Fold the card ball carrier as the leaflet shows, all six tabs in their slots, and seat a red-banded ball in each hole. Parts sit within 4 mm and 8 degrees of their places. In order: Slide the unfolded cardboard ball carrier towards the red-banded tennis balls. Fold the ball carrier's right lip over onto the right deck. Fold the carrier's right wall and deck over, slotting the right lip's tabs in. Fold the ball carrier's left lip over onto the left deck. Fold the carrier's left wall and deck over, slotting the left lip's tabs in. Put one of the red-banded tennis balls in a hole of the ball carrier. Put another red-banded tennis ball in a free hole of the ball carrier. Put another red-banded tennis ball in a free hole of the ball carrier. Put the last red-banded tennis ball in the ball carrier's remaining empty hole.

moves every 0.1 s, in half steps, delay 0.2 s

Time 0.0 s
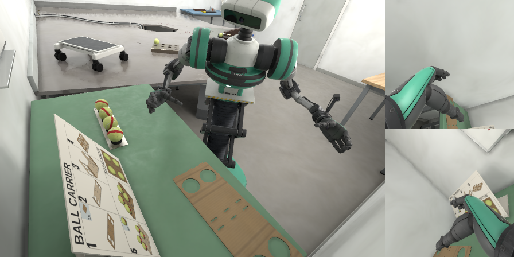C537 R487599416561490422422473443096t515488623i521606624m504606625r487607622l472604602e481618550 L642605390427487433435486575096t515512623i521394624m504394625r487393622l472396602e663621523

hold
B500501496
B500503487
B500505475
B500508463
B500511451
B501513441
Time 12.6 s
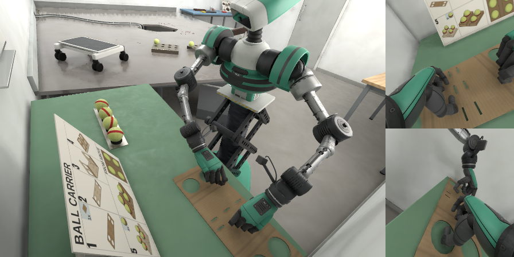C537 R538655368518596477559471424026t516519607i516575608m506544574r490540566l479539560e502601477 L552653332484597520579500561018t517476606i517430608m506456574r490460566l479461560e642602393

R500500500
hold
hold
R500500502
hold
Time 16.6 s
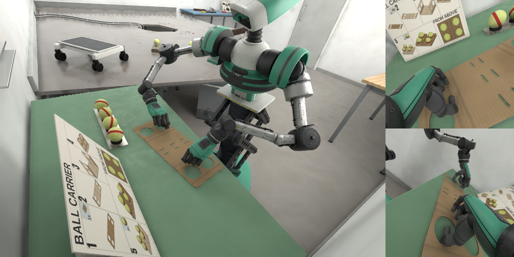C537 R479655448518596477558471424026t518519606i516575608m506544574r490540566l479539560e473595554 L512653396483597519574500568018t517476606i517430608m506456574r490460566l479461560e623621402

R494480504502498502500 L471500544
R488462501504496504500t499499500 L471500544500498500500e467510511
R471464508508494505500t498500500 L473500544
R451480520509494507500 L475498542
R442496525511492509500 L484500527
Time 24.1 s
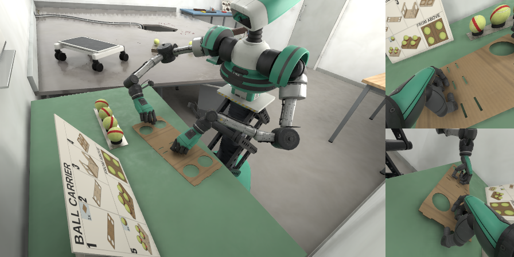C537 R461654455507599492569489428028t516517607i516575608m506544574r490540566l479539560e471592547 L501658413481597518572501569010t518471602i518437604m507457572r490460565l479460558e611628408

R511464485
R513462481t500504498
R518462477t501505498
R522464472
R528466468t500506497
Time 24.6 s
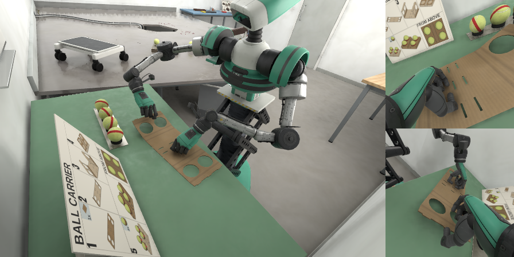C537 R462643453507599492568490428028t516516607i516575608m506544574r490540566l479539560e470589548 L501658413481597518572501569010t518471602i518437604m507457572r490460565l479460558e611628408

R531470465
R535474461t500505498
R535480459t501503499e494492476
R539484457t501501500
R539490455
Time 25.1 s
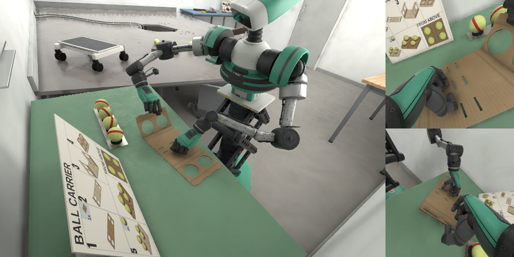C537 R470633445507599492569490428022t516522605i516575608m506544574r490540566l479539560e469587544 L501658413481597518572501569010t518471602i518436604m507457572r490460565l479460558e611628409

R540496453t501498501
R539502455
R537508457t501497502
R531512463t501497502
R520512474t501497502
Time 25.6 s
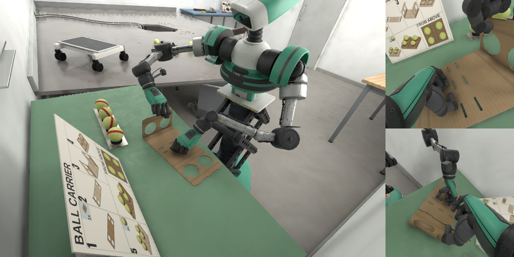C537 R480631434507599492569490428023t516521605i516575608m506544574r490540566l479539560e468588535 L501658413481597518572501569010t519471602i518436604m507457572r490460565l479460558e611628409

R503508492t501497502
R470496526t501497502
R438488559500500498500e498484552
R423498574t502497501e501484562
R423516574t501499500e504492556
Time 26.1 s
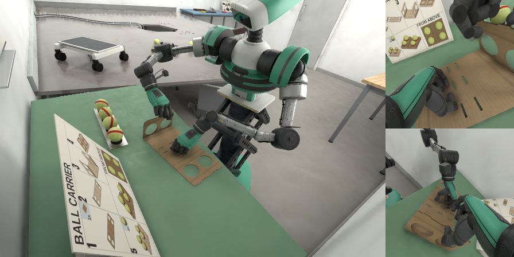C537 R479630435507599492569490428026t516519607i516575608m506544574r490540566l479539560e468588535 L501658413481596518572501569010t519471602i518437604m507457572r490460565l479460558e611628409

R433540563500500498500t500501499e510504547
R444558552498500496500e509510533
R455568540498500496500
R466572529498500496500
R477568518496500494500
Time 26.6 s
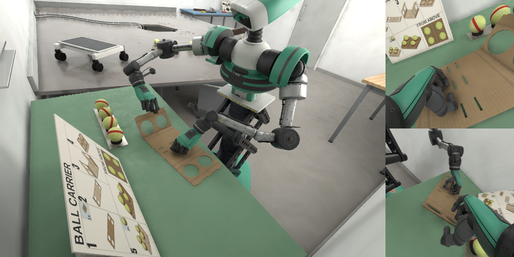C537 R462640453509599490569486429026t517518607i516575608m506544574r490540566l479539560e470588549 L501658413481597518572501569010t519471602i518436604m507457572r490460565l479460558e611628408

R487564509491500493500
R494550498489500489500
R499536492489500489500
R507522487496500496500
R509514485504500504500
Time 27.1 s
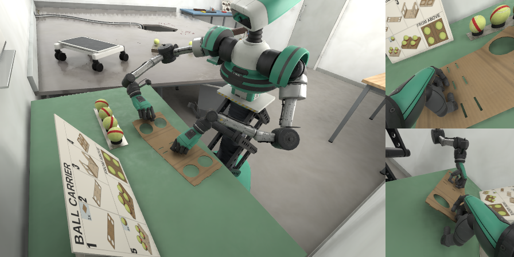C537 R460654455517597482567475430026t517518607i516575607m506543574r490540566l479539560e472595548 L501658413481597518572501569010t519471602i518436604m507457572r490460565l479460558e611628408

R509510485513500511500
R503510490517500515500
R502508494519500517500
R502508494519500517500
R502510494517500517500t499501500
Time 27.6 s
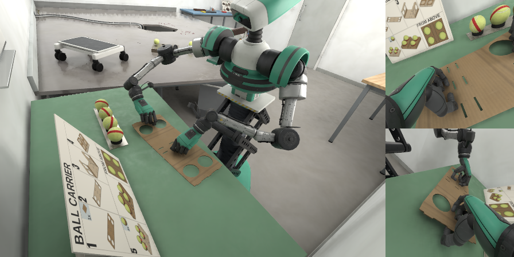C537 R462656454508599492569489428026t517518607i517575606m506544574r490540566l479539560e471594546 L501658413481597518572501569010t519471602i518436604m507457572r490460565l479460558e611628408

R500510496517500517500t499501499i499501502e493484488
R500510496517500517500i499502504
R500512498517500515500t499502498
R500512498517500513500t499503498i499503505
R502512496515500511500i498504506
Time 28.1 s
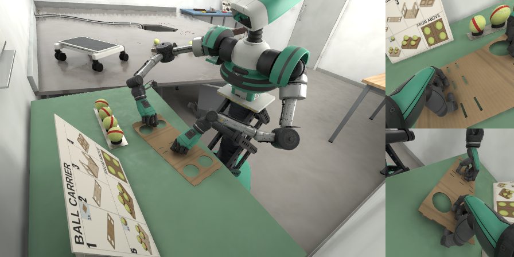C537 R462656454494600505569508428027t517516608i517573605m506544574r490540566l479539560e470590544 L501658413481597518572501569010t519471602i518436604m507457572r490460565l479460558e611628409

R505510492t499504497
R509508487i498506506
R515508481i498508506
R520506476502498500500t499503497i498510505
R522506474500498498500i498511505
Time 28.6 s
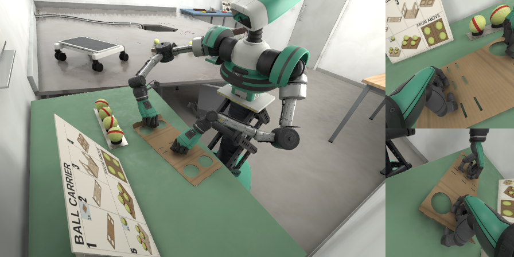C537 R462656453490599510568514428024t517518607i517570607m506543574r490540566l479539560e469590542 L501658413481597518572501569010t518471602i518436604m507457572r490460565l479460558e611628408

R520506476498500496500i498511503
R518506479493500492500t499503497
R518506479489498487500
R518508479487498487500t499505497i499505501
R515510481489498487500t499506498i500497499m500500498r500500498l500500499
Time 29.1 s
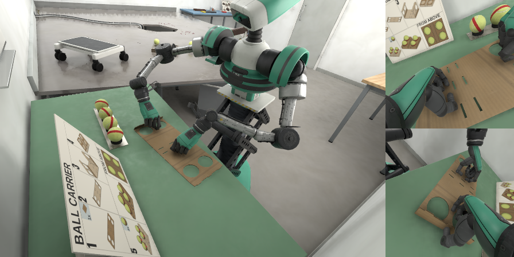C537 R466655449495600504569506428030t517517607i515580610m506544574r490540566l479539560e470592541 L501658413481597518572501570010t518471602i518436604m507457572r490460565l479460558e611628408

R507512489489500489500t500503500i501493498l500500498
R502510494489500489500i501494498m500500497r500500497
R498508498t500503500i500496498r500501498l500501498
Rt500504500i501494497m500500498r500501498l500501498
Rt500497501i500501499m500500503r500500502l500500502
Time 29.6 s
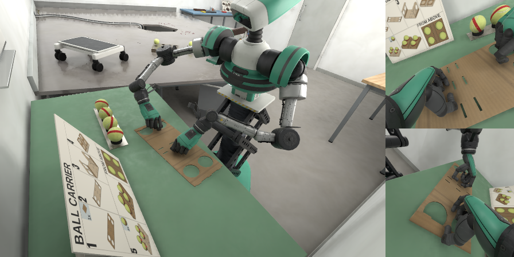C537 R468656447504600495569494428023t516521605i516574608m506544571r490540563l479539558e471594542 L501658413481597518572501569010t518471602i518436604m507457572r490460565l479460558e611628408

Rt500496501
Rt500495502
R496502498r500500501
R494496502t501495501
R490490507
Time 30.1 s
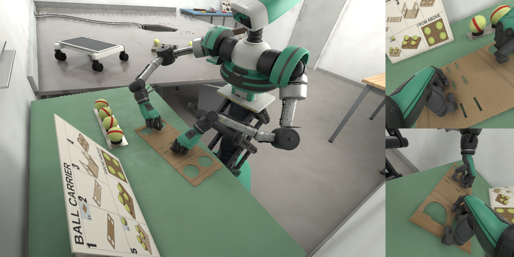C537 R469656446504600495569494428025t516519606i516575607m506544574r490540565l478539559e470594542 L501658413481597518572501569010t518471602i518436604m507457572r490460565l479460558e611628408

R487484511
R481482514498500496500
R479480516496500494500
R477478518493500492500t500501500
R475474520493500492500t499502499
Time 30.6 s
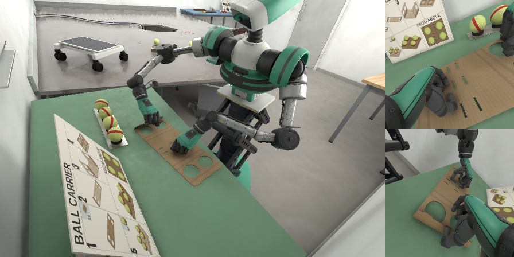C537 R466652449505600494569492428029t517516607i516575607m506544574r490540566l478539560e470593544 L501658413481597518572501569010t518471602i518436604m507457572r490460565l479460558e611628408

R474474522496500494500t499503499e500484520
R470476526498500496500e499482518
R451486542502500500500t500501500e502484520
R437500561508502505500e502484524
R436510575513510511500
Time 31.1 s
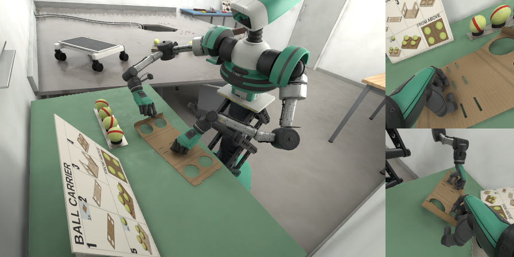C537 R460644456509599490569486429026t516519606i516575607m506544574r490540566l478539560e470589549 L501658413481597518572501569010t518471602i518436604m507457572r490460565l479460558e611628408

R444518583517518513500
R459526587519522513500
R470532583517522513500
R482524552511514509500
hold
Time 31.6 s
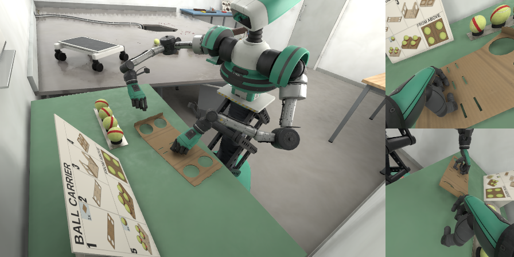C537 R445649480497600503557504418026t516519606i516575607m506544574r490540566l478539560e474583564 L501658413481597518572501569010t518471602i518436604m507457572r490460565l479460558e611628408

R498504498
R498502496
hold
hold
R496504496
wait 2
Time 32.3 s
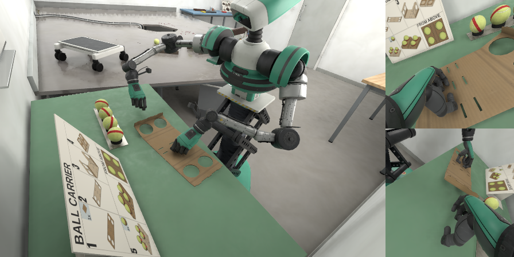C537 R444650483496600505556507417026t516519606i516575607m506544574r490540566l478539560e475583565 L501658413481597518572501569010t518471602i518436604m507457572r490460565l479460558e611628408

hold
Rt504502501i500503502m500500501
Rt526515504i500519507m499499515r500499507l501500501
Rt545535497i503544504m498529545r498506532l500500516
Rt545553483i505553494m498582543r494546553l492522540
Rt522560469i508541485m499600511r490596528l482564536
Rt496551469i508520488m500572484r494590499l478579506
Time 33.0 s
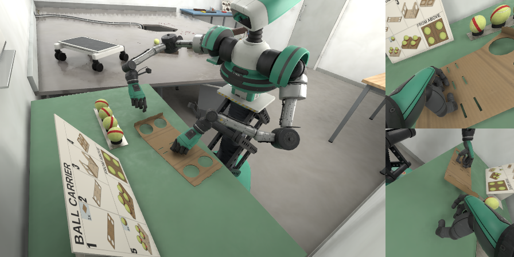C537 R444650483496600505556507417027t554542609i517610615m505557612r491542590l479538571e475583565 L501658413481597518572501569010t518471602i518436604m507457572r490460565l479460558e611628408

Rt488531480i506510491r500554477l488556484
Rt488513492m500510491
Rt492504500m500506493r501507493l502507493
R500514494500500498500t496502501i500501499
R505536488496502496500
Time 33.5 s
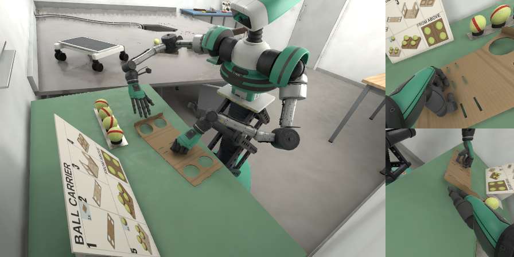C537 R444650483496600505556507417029t559603574i527643598m504650605r482643600l459620587e475583565 L501658413481597518572501569010t518471602i518436604m507457572r490460565l479460558e611628408

R516544477494500494500
R529538464494500494500t496502500
R540522453496500496500t499500500
R546508446t496501500
R542500451502500502500t502499500e493500483
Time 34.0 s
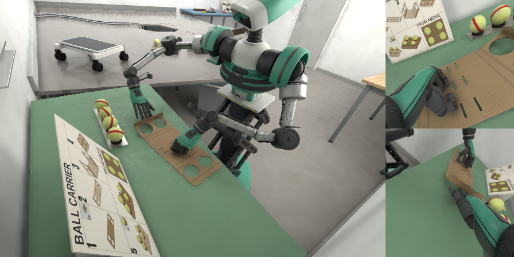C537 R448657478499600501556502417030t556604574i527644597m504653602r482645597l460623585e474586563 L501658413481597518572501569010t518471602i518436604m507457572r490460565l479460558e611628408

R537498455504500504500t502500500
R529496464m501500501
R524498472
R516498479t501500500
R513498481t499500500i500501499m501501499
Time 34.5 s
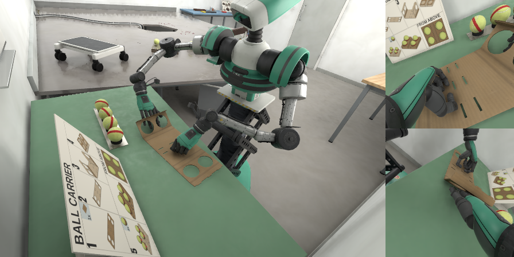C537 R459658467498600503555504417029t556604574i527644597m504653602r482645597l460623585e473587558 L501658413481597518572501569010t518471602i518436604m507457572r490460565l479460558e611628408

R513498481498500498500t500500501i500501498m501504496
R514500479496500496500t497501500i500502497m501505494
R516502477494498494500i500504494m501507492
R518504477494498494500t501500500i500504495m501509489
R520504476494498494500m501511488r500501498
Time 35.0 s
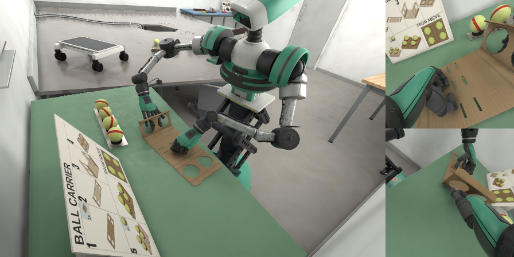C537 R462657463499600500555501416023t555604574i526639602m504646610r482645598l460623585e473588557 L501658413481597518572501569010t517472602i518436604m507457572r490460565l479460558e611628408

R520504476492498495500t501500500i501506494m502512487
R518504477494496494500t501500500i502507493m503512487
R518502479i503507493m504513485r501500500
R517500481t501499500i503506494m504513484r500500501
R513500485t499500500i503504495
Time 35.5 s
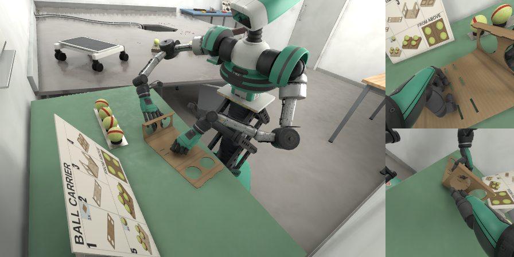C537 R465657460504600493554492416025t557604574i525642598m503646609r482645596l460623585e473590557 L501658412481597518572501570012t516472602i518433605m507457572r490460565l479460558e611627408

R507500489m504510489r500499501
R503498492i499498503m504510489r500500499
R500490498i499497503r500499500
R494474504m504509487
R490458507498498500500m503508489
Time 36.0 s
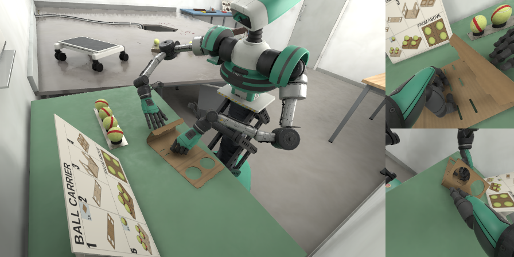C537 R467657458504600494555493417031t556604574i528645595m504653602r482645597l460623585e473590556 L501658412481597518572501569012t516472602i518434605m507457572r490460565l479460558e611628408

R490452505498498498500m501502497r500501500
R498458494496500496500
R509470485494500494500m499499501
R516492479494500494500m498498502
R518512477494500494500m498498502r500500499
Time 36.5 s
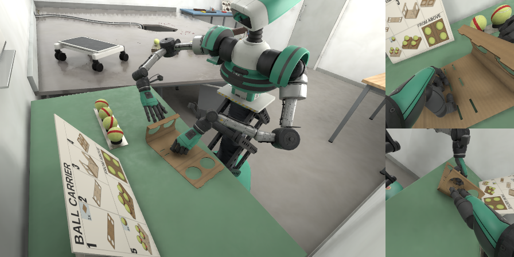C537 R466647459505600492555491417033t556604574i527644596m507660593r482646597l460623585e473587559 L501658412481597518572501569012t516472602i518433605m507457572r490460565l479460558e611627408

R514530479492500495500m498500500
R507544485489500493500m499500501r500499500e501516492
R501548492491500493500m499499502r500500501
R498542496494500494500
R498534496m499496505
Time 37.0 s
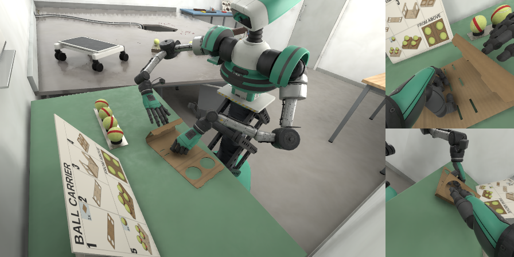C537 R471650454510598484554481418033t556604574i527644596m505660593r482645597l460623585e473590557 L501658412481597518572501569012t516472602i518433605m507457572r490460565l479460558e611627408

R500528496498500498500m500496505r500499500
R500520498m500493509
R498512500500500500500m500491511
R496508500m501490512r500499500
Rm501491511r500499500
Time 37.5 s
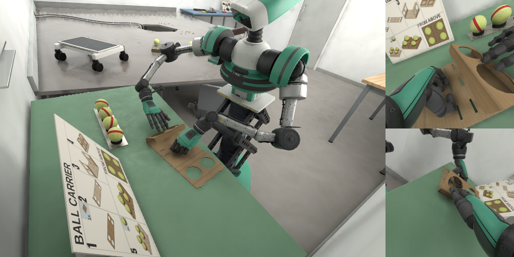C537 R472658453514597479554475419032t556604574i527644596m504658595r483642601l460623585e474593556 L501658412481597518572501569012t516472602i518433605m507457572r490460565l479460558e611627408

Rm501493508r500504495
Rm501492509
Rm501491509
Rm501491509
R496508498m501492509
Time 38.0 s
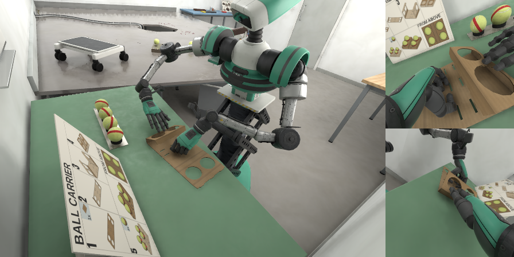C537 R471658453514597478553474420031t556604574i527644596m504655599r483641602l460623585e474594557 L501658412481597518572501569012t516472602i518433605m507457572r490460565l479460558e611627408

R495510492504498502500m501492509r500499500
R495512490504496502500r499503496
R499512490
R501512492m499493507
Rr500504495
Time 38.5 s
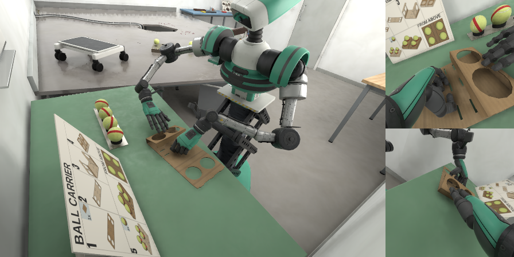C537 R471658452514597478555474421030t556604574i527644596m506653603r483641602l460623585e474595555 L501658412481597518572502569012t516472602i518433605m507457572r490460565l479460558e611628408

Rm498494506r500504495
Rr500503495
Rr500499500
Rm498495506
R496508498r500501498
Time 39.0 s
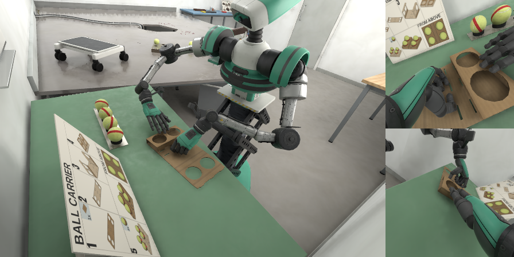C537 R472659451514597478555474421029t556604574i527644596m505652603r483643600l460623585e474595554 L501658412481597518572502569012t516472602i518433605m507457572r490460565l479460558e611628408

R498508496m498495505r500503496
R500508496m498494506
R500508496m497495505r499503495
R500508496m497496504r499504495
Rm497496503r499504495
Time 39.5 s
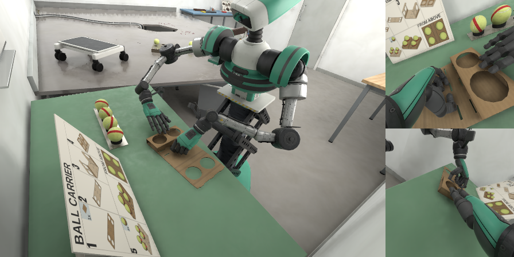C537 R472659451514597478555474421029t556604574i527644596m505652604r483642601l460623585e474595554 L501658412481597518572502569012t516472602i518433605m507457572r490460565l479460558e611628408

R500506496m498497503r500504494
R500506494
Rr500502498
Rm498497503
Rm498498502r500502497
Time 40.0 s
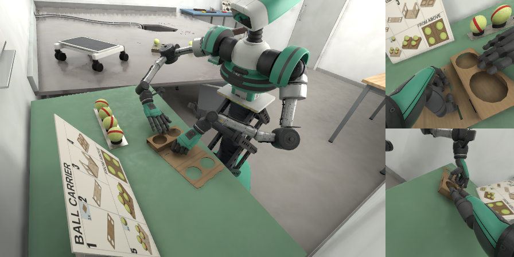C537 R473659450514597478555474421029t556604574i527644596m504652603r483644599l460623585e474595554 L501658412481597518572502569012t516472602i518433605m507457572r490460565l479460558e611628408

hold
R498496498m499498502r500500499 L500528504i499497503l500500501
R498470498r500499501 L500520504t501506505i499495503m500500501
R500450494502506500500 L500502504t500509505i498493503m500500502r500500501
R505450486500520496500m501502498 L500474504i498491502l500500501
